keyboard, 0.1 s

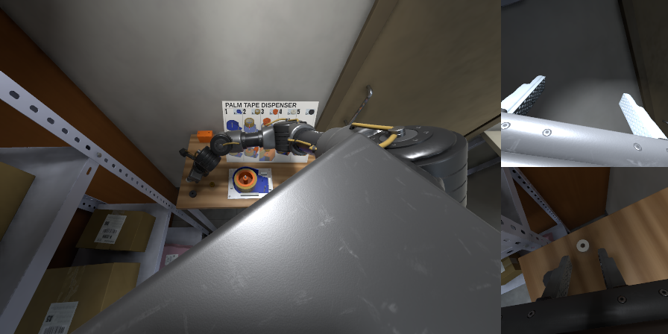R -269 684 354, -55 82 11, 21 0 98, 40. L -4 -269 394, 46 2 89, 71 60 -38, 110. Base. Head -36 60. Camera 749, 0 87 50, 100 0 0

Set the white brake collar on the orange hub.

R> a6 f7
